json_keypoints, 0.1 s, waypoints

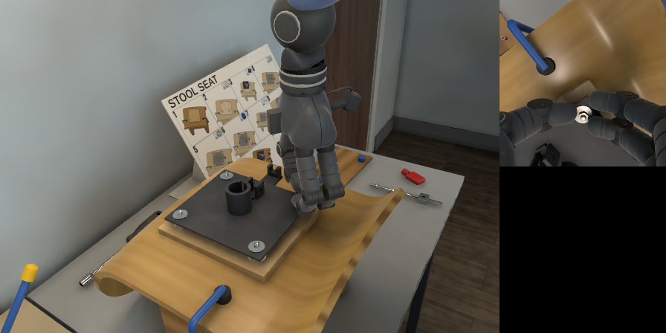R 394 -591 229, -1 0 -100, 0 100 0, 11, tips 0 -18 159, 15 16 160, -15 16 160. Base. Camera 601 -107 625, -21 -81 -54, -95 29 -7
{"arm": {"points": [395.7, -590.6, 349.3, 394.4, -606.1, 229.3, 394.3, -575.2, 229.3], "thumb": [0.0, -17.6, 158.5], "index": [15.2, 15.6, 160.1], "middle": [-15.2, 15.7, 160.2]}, "base": [0.0, 0.0, 0.000]}

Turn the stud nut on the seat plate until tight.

{"arm": {"points": [396.9, -589.6, 349.8, 395.7, -605.0, 229.8, 395.8, -574.4, 229.8], "thumb": [0.0, -17.2, 158.5], "index": [15.2, 15.9, 160.3], "middle": [-15.2, 16.6, 160.9]}, "base": [0.3, -0.1, 0.000]}
